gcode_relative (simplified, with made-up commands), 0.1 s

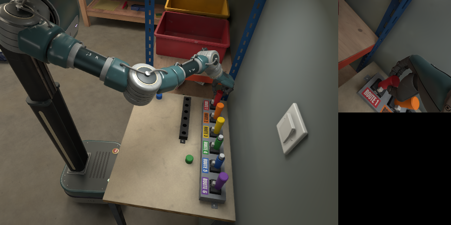R 708 39 132, 1 0 -100, 99 16 1, 22, tips 15 25 123, 24 61 125, 6 64 125, -10 43 56, -22 42 51. Base. Camera 442 -678 786, 4 66 -75, 100 2 7

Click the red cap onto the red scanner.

G91 G1 X-0.4 Y0.0 Z0.3 A0.0 B0.0 C0.0 S7.1
